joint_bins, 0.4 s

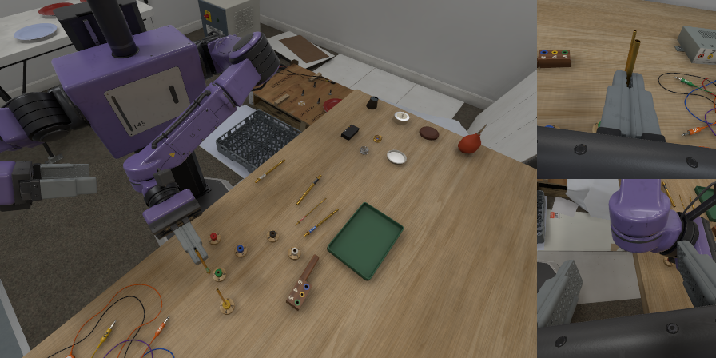R joints 141 97 65 128 122 83 -98, 362 -222 192, 11 88 -47, 90 11 41, 94. L joints 114 -2 68 94 6 97 82, 587 -120 109, 97 0 -25, 0 -100 0, 4. Torso joints 614. Camera 808 -123 572, -49 37 -79, 60 80 0

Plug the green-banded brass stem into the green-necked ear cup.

128 128 128 128 128 128 128 255 127 132 126 132 126 127 130 0 128
